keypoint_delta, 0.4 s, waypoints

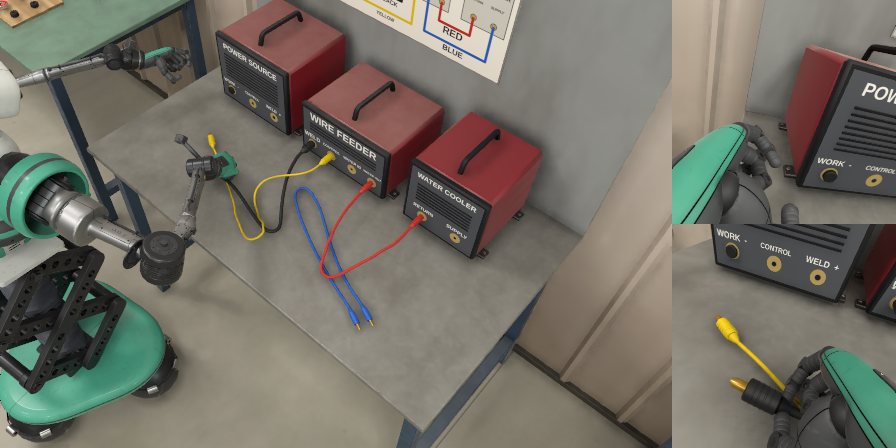R -332 1381 1254, -33 91 25, 67 4 74, 3, tips 18 34 106, 19 59 108, 6 45 63, -10 42 56, -22 42 51. L -446 1284 1590, 77 57 -28, -44 16 -88, 25, tips 16 -19 107, 17 -74 108, 6 -44 75, -10 -40 66, -22 -39 60. Base. Camera 1398, 1 79 61, 100 -2 0

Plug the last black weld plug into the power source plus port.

R496496504510498520508498510t501510495i501490494m500500500r500501500l501499500 L500500500502499504498501496t500500500m500500500r500500500l500500500 B500500500
